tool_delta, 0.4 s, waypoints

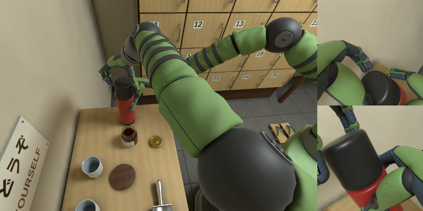R -117 569 457, -55 53 -65, -81 -16 56, 68, tips 13 1 149, 23 82 145, 7 86 144. L -114 463 464, 0 100 0, 94 0 -34, 102, tips 15 20 144, 23 -97 144, 6 -97 144. Camera 720, 4 78 62, 100 -5 0

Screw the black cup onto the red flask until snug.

R499500500500500500507t499496497i500503500m500504500 L499500477t500498499i500497500m500497500
